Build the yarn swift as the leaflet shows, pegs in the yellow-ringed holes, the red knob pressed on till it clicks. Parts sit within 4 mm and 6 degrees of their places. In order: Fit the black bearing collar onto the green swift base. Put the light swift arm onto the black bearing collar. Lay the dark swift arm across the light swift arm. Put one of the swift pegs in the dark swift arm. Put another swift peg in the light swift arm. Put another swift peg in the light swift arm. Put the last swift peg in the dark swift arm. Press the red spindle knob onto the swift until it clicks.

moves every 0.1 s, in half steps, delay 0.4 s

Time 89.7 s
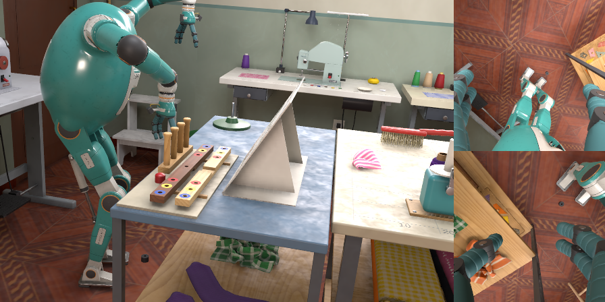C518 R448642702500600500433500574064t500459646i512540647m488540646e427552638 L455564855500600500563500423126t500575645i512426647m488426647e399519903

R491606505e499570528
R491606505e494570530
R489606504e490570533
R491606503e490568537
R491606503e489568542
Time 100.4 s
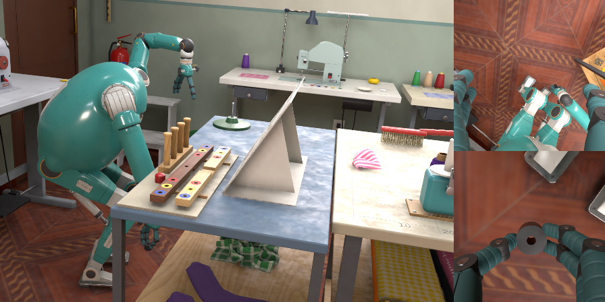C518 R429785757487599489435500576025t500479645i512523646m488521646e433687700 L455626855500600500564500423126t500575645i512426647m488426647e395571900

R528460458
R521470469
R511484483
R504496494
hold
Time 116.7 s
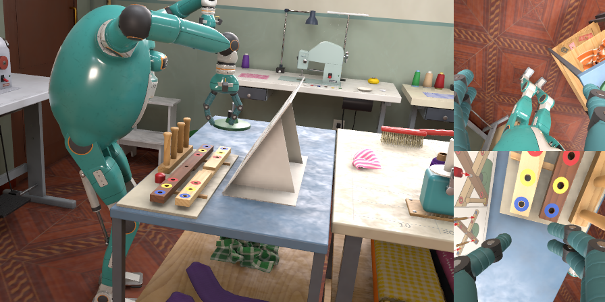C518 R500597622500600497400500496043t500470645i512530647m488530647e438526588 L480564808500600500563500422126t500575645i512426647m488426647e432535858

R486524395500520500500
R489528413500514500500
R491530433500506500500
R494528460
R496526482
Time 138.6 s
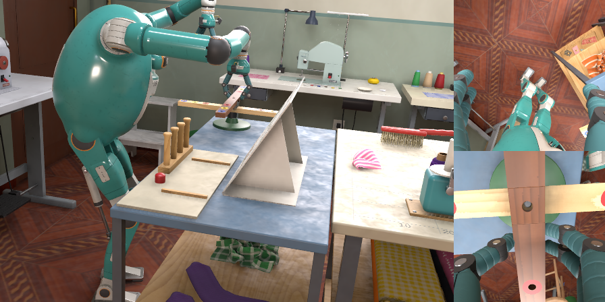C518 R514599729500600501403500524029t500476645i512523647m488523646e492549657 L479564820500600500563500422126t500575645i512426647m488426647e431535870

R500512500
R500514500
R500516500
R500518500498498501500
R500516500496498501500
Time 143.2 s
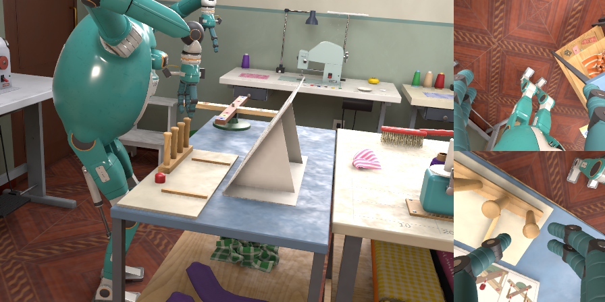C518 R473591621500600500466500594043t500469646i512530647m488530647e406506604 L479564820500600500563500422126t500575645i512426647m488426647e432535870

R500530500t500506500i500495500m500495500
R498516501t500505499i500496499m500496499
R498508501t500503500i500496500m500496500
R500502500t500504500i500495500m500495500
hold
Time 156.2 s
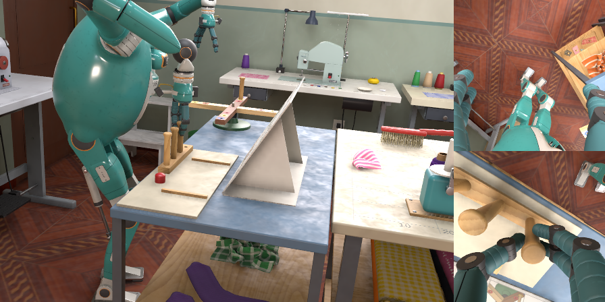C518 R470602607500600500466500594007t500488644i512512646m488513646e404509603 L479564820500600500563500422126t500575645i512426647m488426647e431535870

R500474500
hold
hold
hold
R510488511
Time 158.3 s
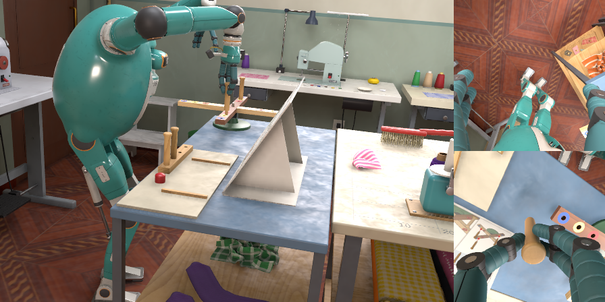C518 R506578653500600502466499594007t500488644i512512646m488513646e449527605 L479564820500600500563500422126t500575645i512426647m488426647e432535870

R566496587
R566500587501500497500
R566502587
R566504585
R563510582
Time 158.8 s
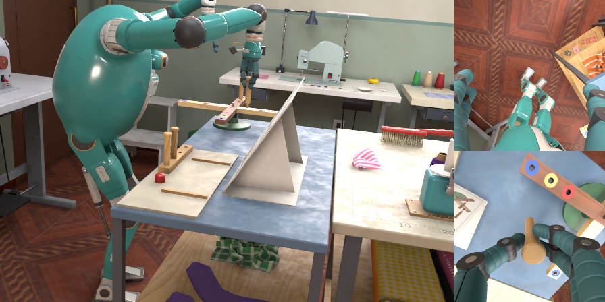C518 R524576677500600503466497594007t500488644i512512646m488513646e474533623 L479564820500600500563500422126t500575645i512426647m488426647e432535870

R554516570
R543520555
R526524531
R511524513
R503516503
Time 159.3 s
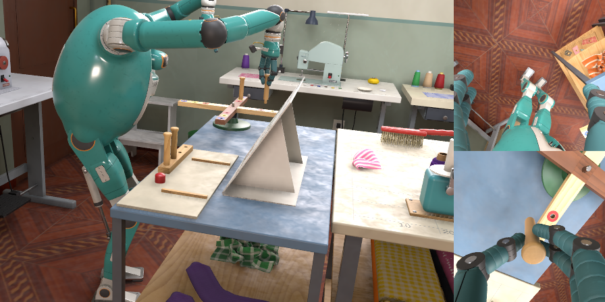C518 R542576701500600503466497594007t500488644i512512646m488513646e489534649 L479564820500600500563500422126t500575645i512426647m488426647e432535870

R500504500501500497500
R500500500
hold
R500502500
R503510501
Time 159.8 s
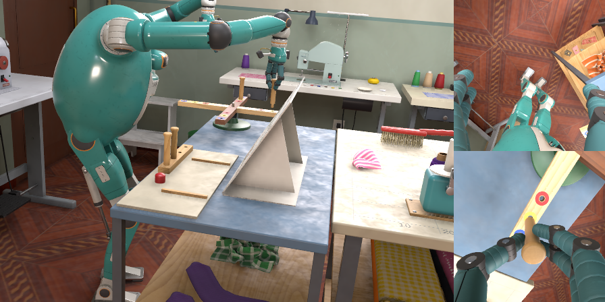C518 R548582709500600503466497594007t500488644i512512646m488513646e492536659 L479564820500600500563500422126t500575645i512426647m488426647e432535870

R503516503501500502500
R501516504
R501512502
R500512500
R499512498
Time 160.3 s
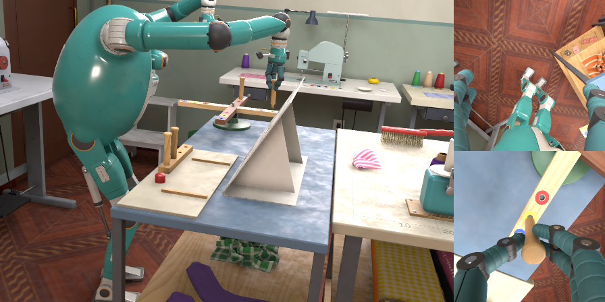C518 R549583709501600504466497594007t500488644i512512646m488513646e492537659 L479564820500600500563500422126t500575645i512426647m488426647e432535870

R500512500
R500512500
R500514500
R500512500
hold
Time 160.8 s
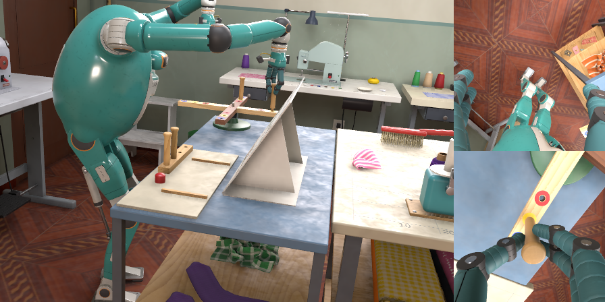C518 R549587710500600504466496594007t500488644i512512646m488513646e492539659 L479564820500600500563500422126t500575645i512426647m488426647e432535870

R500502500
hold
hold
R500498500t500508497i500493498m500494498
Rt500503499i500498499m500498499
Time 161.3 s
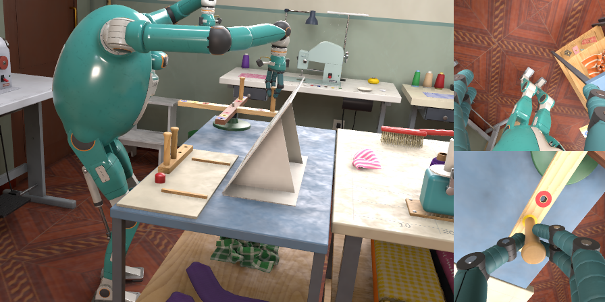C518 R549590710500600504466496594007t500488644i512512646m488513646e492540659 L479564820500600500563500422126t500575645i512426647m488426647e432535870

R500494500t500499500i500501500m500501500
R500490500t500498500i500502500m500502500
R500480500t500497500i500503500m500503500
R499468498t500496500i500504500m500504500
R496448495t500487500i500513500m500513500
R488440485m500511500
R469452454
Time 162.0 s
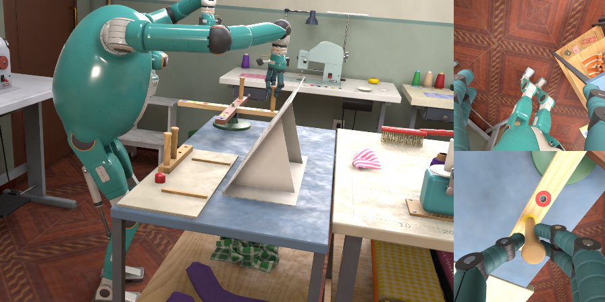C518 R549588710500600504466496594011t500486645i512514646m488515646e492540659 L479564820500600500563500422126t500575645i512426647m488426647e432535870

R448472423
R438488407
R436494408t500499500
R434498409499500503500
R434500409
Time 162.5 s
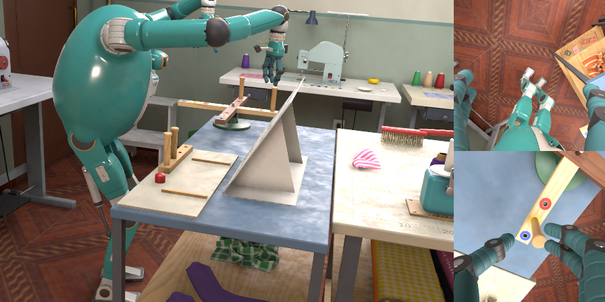C518 R544576703501600504466496594036t500473645i512526646m488526646e491534654 L479564820500600500563500422126t500575645i512426647m488426647e432535870

R435502406
R436502408
R434502409499500503500e417480427
R436504408
R436506408
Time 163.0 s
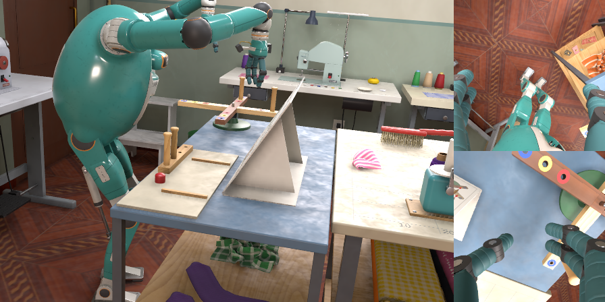C518 R526574677501600503466497594038t500472645i512527646m488527646e477533626 L479564820500600500563500422126t500575645i512426647m488426647e432535870

R437508410
R436506408498500501500
R436508408
R437510410
R437510410498500501500
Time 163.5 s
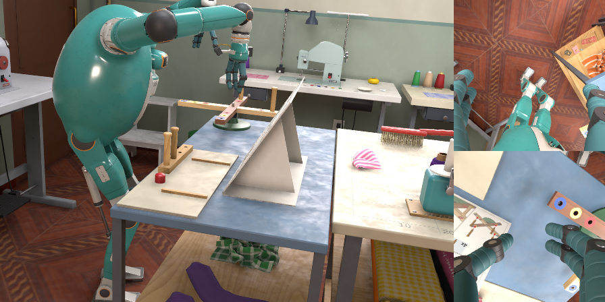C518 R509576652501600503466498594038t500472645i512527646m488527646e453528606 L479564820499600500563500422126t500575645i512426647m488426647e431535870

R436512408
R436514408
R437514410e417468512
R437516410498500501500e429476514
R437520410e436478516
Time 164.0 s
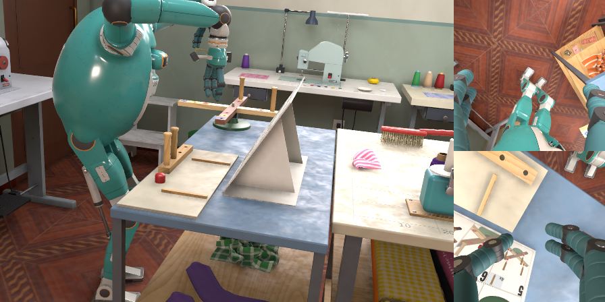C518 R493578630501600501466499594038t500472645i512527646m488527646e424518599 L479564820500600500563500422126t500575645i512426647m488426647e431535870

R438524414e448482516
R449526427
R461530444
R478530467498500501500
R489526487
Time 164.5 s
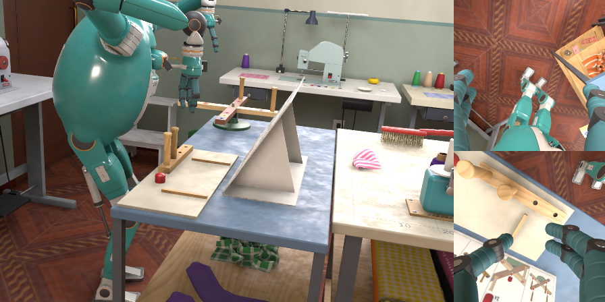C518 R474583603500600501466500594038t500472645i512527646m488527646e402509603 L479564820500600500563500422126t500575645i512426647m488426647e431535870

R497514497
hold
R500500500
hold
R500504500t500503500i500496500m500496500
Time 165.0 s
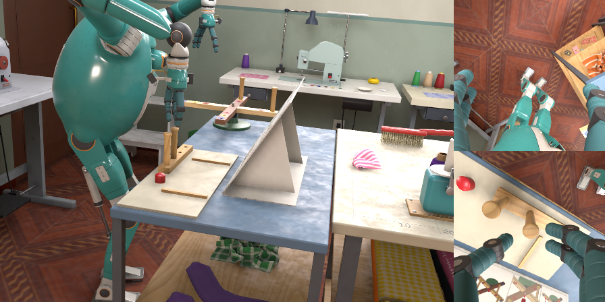C518 R466591592500600500466500594038t500472645i512527646m488527646e397507605 L479564820500600500563500422126t500575645i512426647m488426647e431535870

R500524500t500511500i500489500m500489500
R501544502i500489500m500489500
R501550502t500510500i500489500m500489500
R500544500t500502500i500499500m500499500
R498530501t500504499i500497499m500497499
R500516500t500508497i500493498m500493498
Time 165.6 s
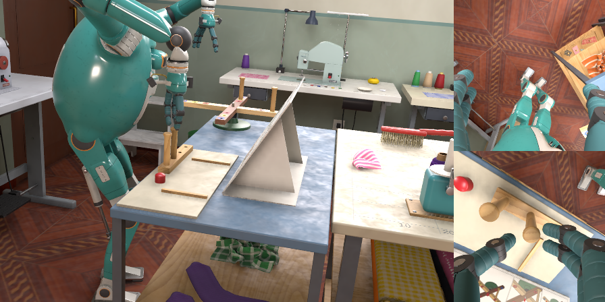C518 R466594592500600500466500594027t500477645i512521646m488521646e398507605 L479564820500600500563500422126t500575645i512426647m488426647e431535870

Rt500502500i500497500m500497500
R500502500t500499502i500497501m500497501
Rt500501500i500499500m500500499
Rt500507497i500496498m500496498
Rt500512495i500494497m500494497
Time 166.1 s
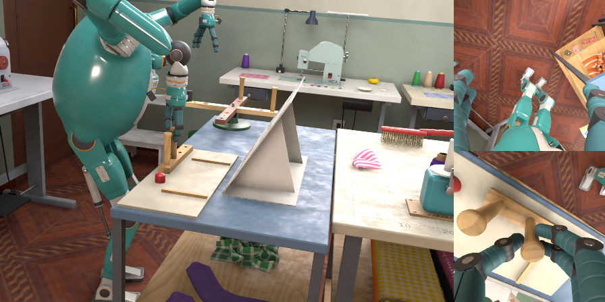C518 R466603592500600500466500594009t500486644i512513646m488513646e402508603 L479564820500600500563500422126t500575645i512426647m488426647e432535870

hold
Ri500492497m500492498
Ri500491497
hold
R500498500t500510496
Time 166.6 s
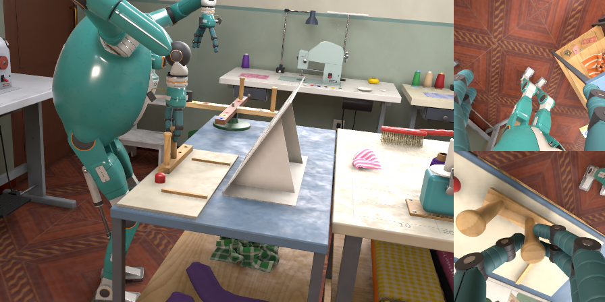C518 R466603592500600500466500594008t500487644i512513646m488512645e402508603 L479564820500600500563500422126t500575645i512426647m488426647e431535870

R500490500
R500482500
R500468500e484500503
R502458499e480500505
R502454499
R500456500
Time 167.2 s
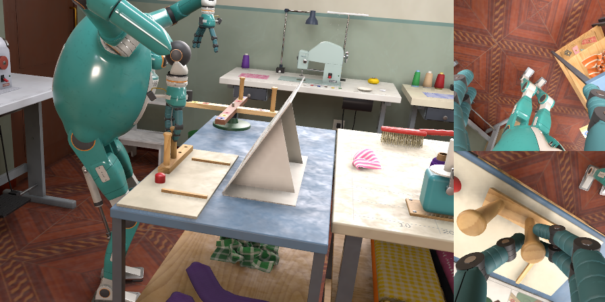C518 R466602592500600500466500594007t500487644i512512646m488512646e402508603 L479564820500600500563500422126t500575645i512426647m488426647e431535870

R500474500
R500492500
hold
hold
R501488515
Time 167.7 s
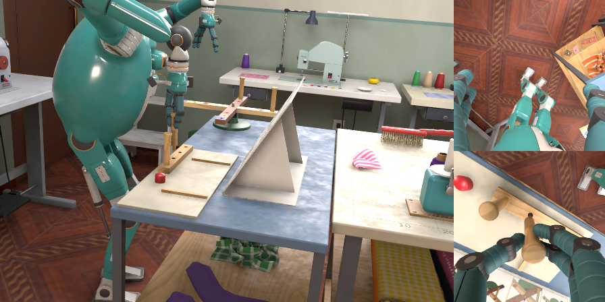C518 R466591592500600500466500594007t500488644i512512646m488512646e397507605 L479564820500600500563500422126t500575645i512426647m488426647e432535870

R501476534500498500500
R503474556500494500500
R505476575500490500500
R506476589502486499500e497502499
R507478599503482501500e504508492
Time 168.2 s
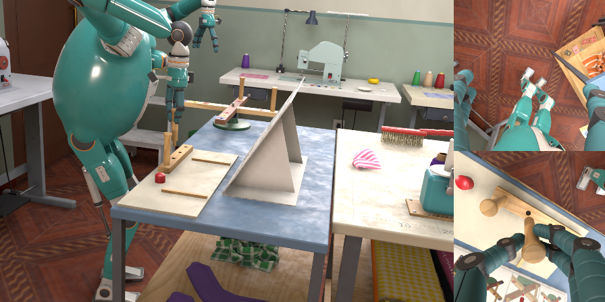C518 R466589594500600500466500594007t500488644i512512646m488512646e397507605 L479564820500600500563500422126t500575645i512426647m488426647e432535870

R507482604503478501500
R507484604503478501500
R507484606504476501500
R505486606504474501500
R505488606503472501500
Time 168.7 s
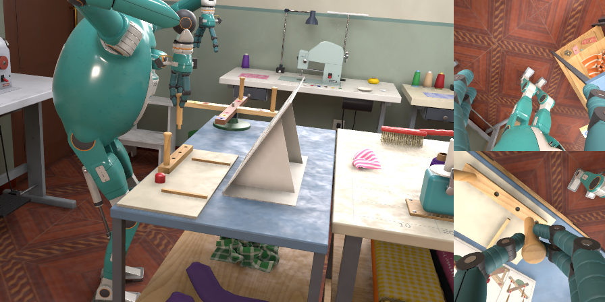C518 R468582617500600500454500589007t500488644i512512646m488512646e396506605 L479564820500600500563500422126t500575645i512426647m488426647e432535870

R507490604503472501500
R507492604503472501500
R507492606503472501500
R507492606503470501500
R507492606503470501500e641546527
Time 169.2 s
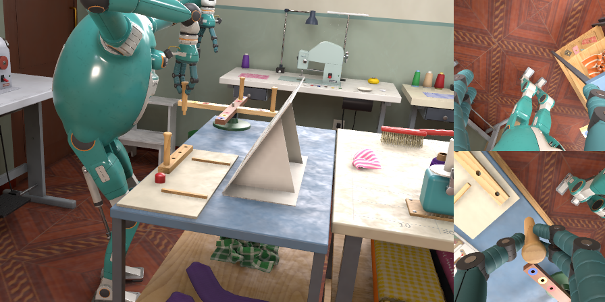C518 R469578646499600501434499575007t500488644i512512646m488512646e408510602 L479564820500600500563500422126t500575645i512426647m488426647e432535870

R505494606503472501500e642538548
R506496608503472501500
R505498606503474501500
R505496604503476501500
R505500606503476501500
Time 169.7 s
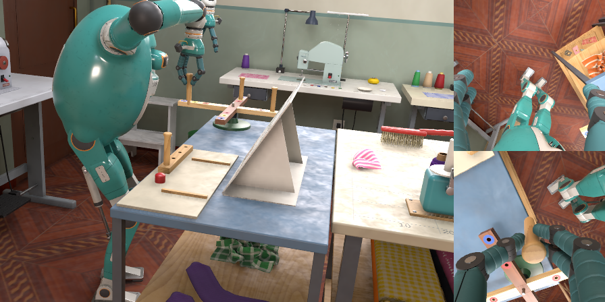C518 R471576674498600502416497554007t500488644i512512646m488512646e442523602 L479564820500600500563500422126t500575645i512426647m488426647e432535870

R505504606501478502500
R505508606501482502500
R505510600502484499500
R504516585502488499500
R504520564502494499500
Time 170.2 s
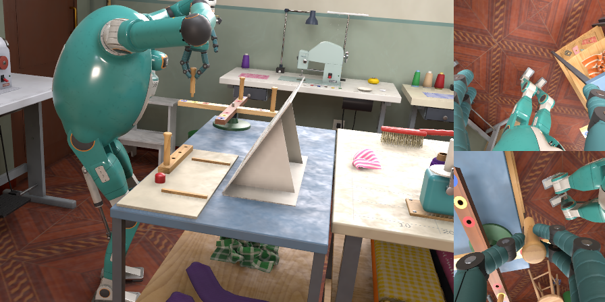C518 R473576704496600503406496533007t500488644i512512646m488512646e476530626 L479564820500600500563500422126t500575645i512426647m488426647e432535870

R501524540
R500522517
R499514504
R500504500
hold
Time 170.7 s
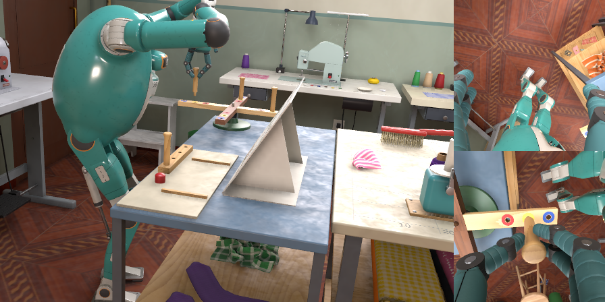C518 R474580726495600502403495523007t500488644i512512646m488512646e490534652 L479564820500600500563500422126t500575645i512426647m488426647e432535870

hold
R502510499
R505520496501500502500
R503520497
R502512499
R500510500
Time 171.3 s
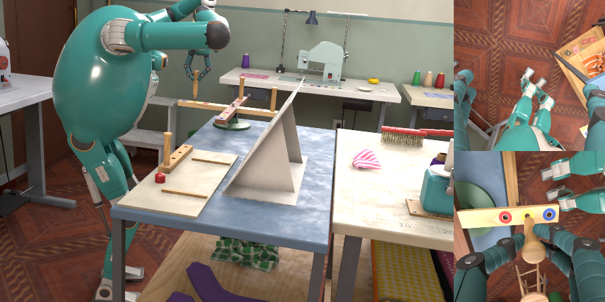C518 R474582728496600503403495523007t500488644i512512646m488512646e491536654 L479564820500600500563500422126t500575645i512426647m488426647e432535870

R500510500
R498512501
R498514501
R500514500
R502512499
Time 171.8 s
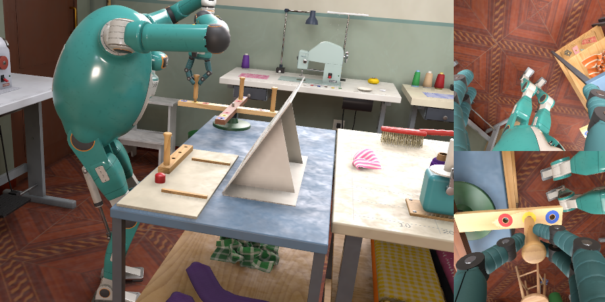C518 R475586727495600503403494523007t500488644i512512646m488512646e491539653 L479564820500600500563500422126t500575645i512426647m488426647e432535870

hold
R500502500
hold
hold
Rt500505498i500496498m500496498
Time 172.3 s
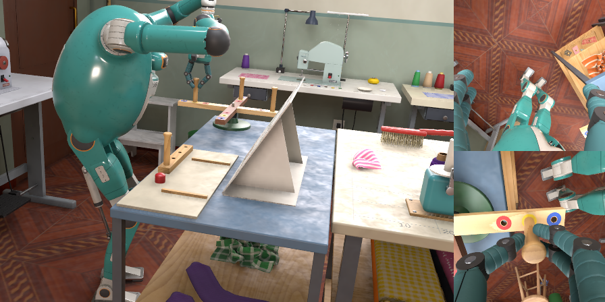C518 R475590727495600503403494523007t500488644i512512646m488512646e491541652 L479564820500600500563500422126t500575645i512426647m488426647e432535870

R500498500t500499500i500499500m500499500
R500494500t500498500i500502500m500502500
R500490500t500497500i500503500m500503500
R500480500t500497500i500504500m500504500
R500468500t500492500i500509500m500509500
R501450496t500488500i500512500m500513500e493462498
R498440484t500490500
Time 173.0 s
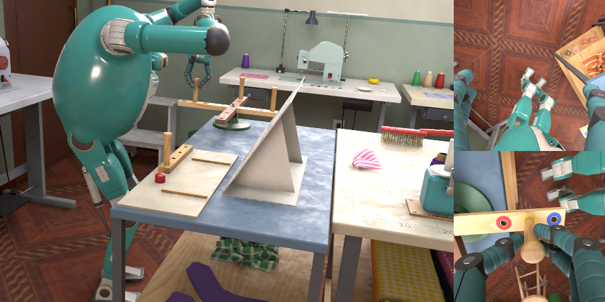C518 R475589727495600503403494523010t500485645i512514646m488513646e491541653 L479564820500600500563500422126t500575645i512426647m488426647e432535870

R497452448t500493501
R495474413
R493484394
R491492391
R492496393
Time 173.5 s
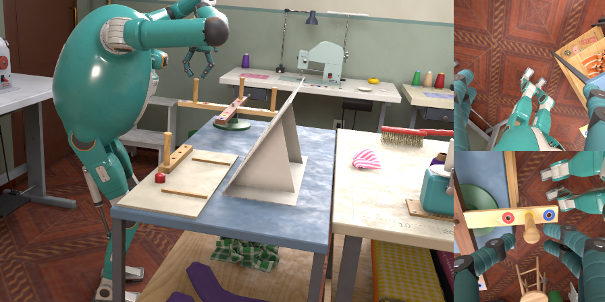C518 R474577724495600503403494523034t500474645i512525646m488526646e490533651 L479564820500600500563500422126t500575645i512426647m488426647e431535870

R493498394497500499500
R493500394
R492502393
R490502393
R492502393497502499500
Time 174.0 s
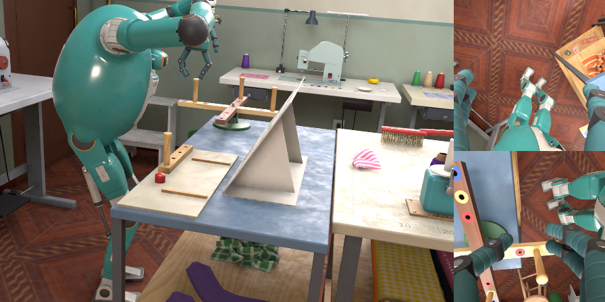C518 R472574696495600503403495523038t500471646i512527646m488527646e474531623 L479564820500600500563500422126t500575645i512426647m488426647e431535870

R492504393
R492504393499500498500
R492504393e362436506
R492506393499500496500e385452517
R492508393
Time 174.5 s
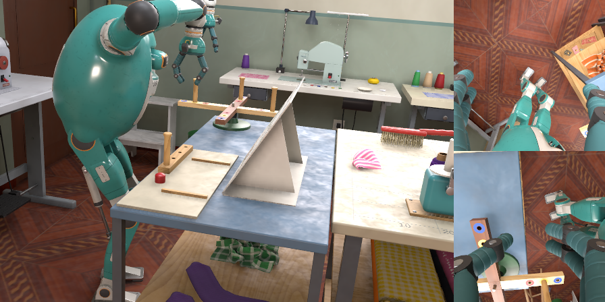C518 R470575666496600502403496524038t500471646i512527646m488527646e439523601 L479564820500600500563500422126t500575645i512426647m488426647e431535870

R492508393497500499500
R492510393497500499500
R491510391
R491512391497500499500e468496511
R493514394497500497500e479502505
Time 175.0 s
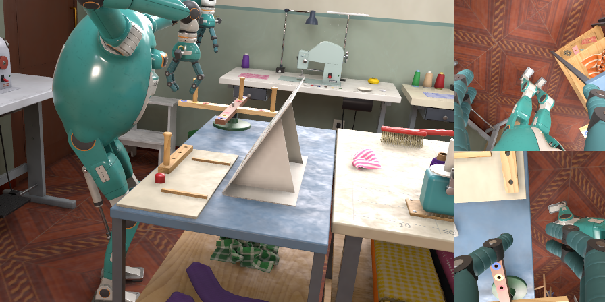C518 R468577640498600502403498524038t500471646i512527646m488527646e405508603 L479564820500600500563500422126t500575645i512426647m488426647e431535870

R491514395e488502502
R490516393e496502499
R491522395e507506495
R492524399e512510492
R494526415497502499500e515510488
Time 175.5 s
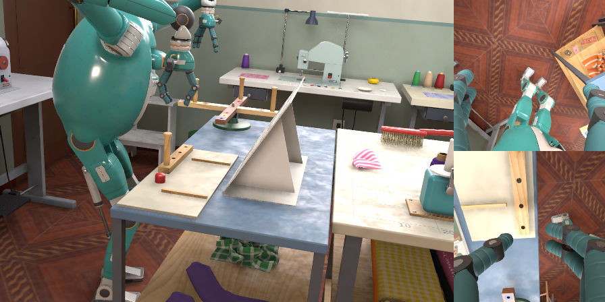C518 R466580608500600501403499524038t500471646i512527646m488527646e394505607 L479564820500600500563500422126t500575645i512426647m488426647e432535870

R496528436e516510490
R497528461
R498526484
hold
R500504500
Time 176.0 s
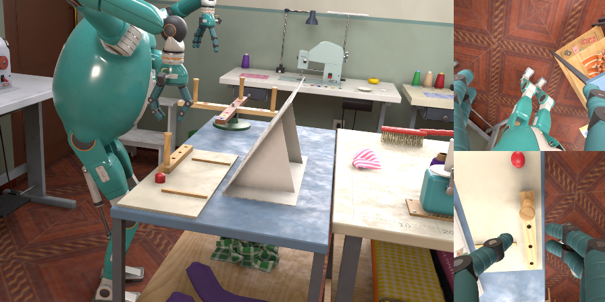C518 R463586582500600501403500525038t500471646i512527646m488527646e395507605 L479564820500600500563500422126t500575645i512426647m488426647e431535870

hold
hold
R501524502t500509500i500493500m500492500
R500546500t500512500i500489500m500489500
R500552500t500512500i500489501m500489501
R500544500t500511500i500489500m500489500
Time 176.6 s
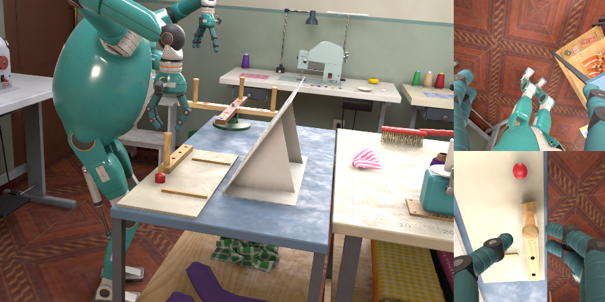C518 R463591578500600500403500525038t500471646i512527646m488527646e398508604 L479564820500600500563500422126t500575645i512426647m488426647e432535870

R500530500t500505500i500495500m500495500
R500518500t500504500i500494500m500494500
Rt500503498i500498499m500498499
Rt500508497i500495498m500494498
Rt500512494i500492496m500492496
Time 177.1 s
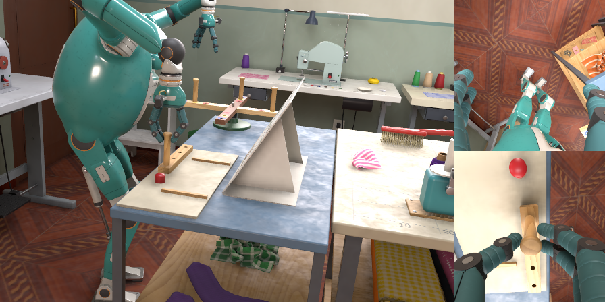C518 R463601578500600500403500525015t500484646i512516647m488516647e401509603 L479564820500600500563500422126t500575645i512426647m488426647e432535870

Rm500491496
Rt500512495i500491497m500490496
hold
Ri500492497
R500498500
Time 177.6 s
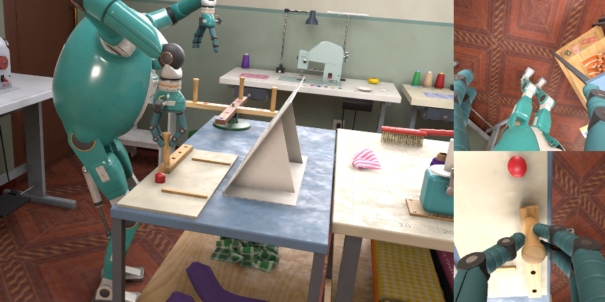C518 R463603578500600500403500525008t500488645i512512646m488513646e402510602 L479564820500600500563500422126t500575645i512426647m488426647e432535870

R500492500
R500482500
R500468500
R500456500e482498504
R502454499
R502458499
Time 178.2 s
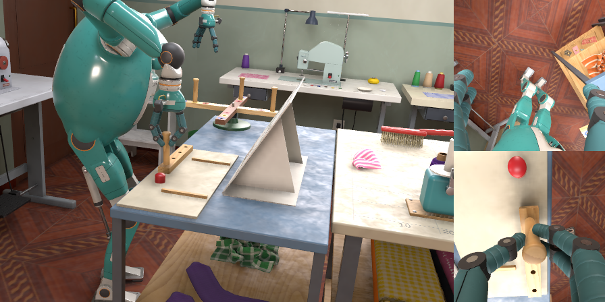C518 R463602578500600500403500525007t500488645i512512646m488513646e402510603 L479564820500600500563500422126t500575645i512426647m488426647e432535870

R500474500
hold
hold
hold
R507486514
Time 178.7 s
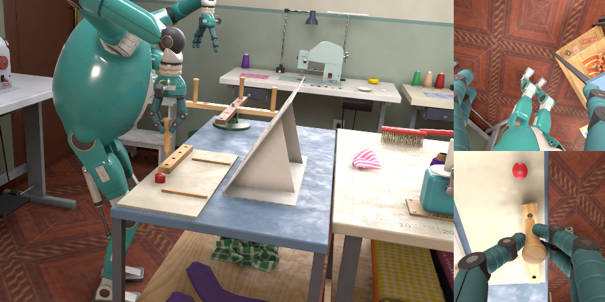C518 R463592578500600500403500525007t500488645i512512646m488513646e398508604 L479564820500600500563500422126t500575645i512426647m488426647e432535870

R512474530
R520470550
R526472567503498501500
R533476582505498502500
R538478590505500502500
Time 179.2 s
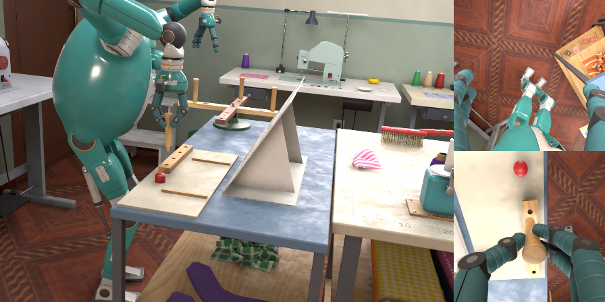C518 R464589580500600500403500525007t500488645i512512646m488513646e397508604 L479564820500600500563500422126t500575645i512426647m488426647e432535870

R538480595505500502500e524512490
R538482597507500502500e531516487
R540482596e540516486
R538484595507498502500e548518485
R538488597507498502500e557524486
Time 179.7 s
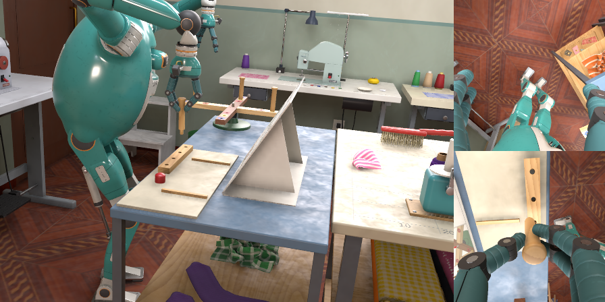C518 R472581600499600502403498524007t500488645i512512646m488513646e399507604 L479564820499600500563500422126t500575645i512426647m488426647e432535870

R540490596507500502500
R538490597507500502500
R538490597507498502500
R538494597507498502500
R538496597507500502500
